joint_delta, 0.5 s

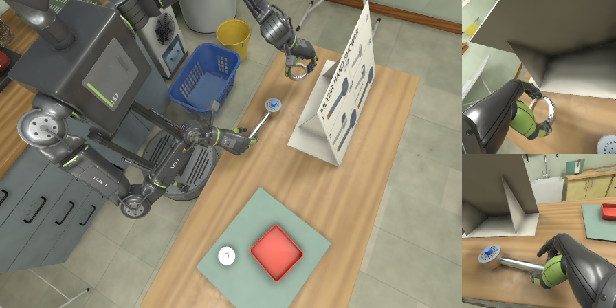R joints 40 18 -58 110 10 -70 100, 503 61 41, 20 66 -72, 96 -29 0, 21, tips 14 22 124, 15 72 125, 6 44 68, -10 41 58, -22 41 53. L joints 102 50 -109 91 60 -73 84, 589 332 96, 0 0 -100, -81 -58 0, 61, tips 15 -7 124, 24 -83 125, 6 -84 125, -10 -43 56, -22 -41 51. Torso joints 404. Base. Camera 630 -249 783, -21 27 -94, 92 38 -9

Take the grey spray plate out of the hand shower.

R580411506440534451490501t500499500i500500500m500500507r500499504l501499506 L494561516431561638237485t502462492i499519498m500519496r500501500l501501501 T499 B500500500
